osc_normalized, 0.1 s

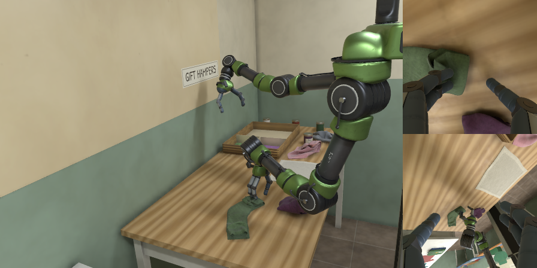R 714 -335 1133, -42 22 -88, -76 -61 21, 100, tips 0 -59 146, 12 57 147, -12 58 147. L 469 -43 813, 6 12 -99, -41 -90 -14, 54, tips 0 36 146, 12 -35 147, -12 -35 147. Base. Camera 20 1164 1500, 49 -82 -29, -87 -49 -8

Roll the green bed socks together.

[0.000, 0.000, 0.000, 0.000, 0.000, 0.000, -0.59, 0.000, 0.000, 0.000, 0.000, 0.000, 0.000, 0.000, 0.000, 0.000, 0.009, 0.024, -0.013, 0.000, 0.000, 0.000, 0.13, 0.000, 0.000, 0.000, 0.000, 0.000, 0.000, 0.000, 0.000, 0.000, 0.000, 0.000, 0.000]
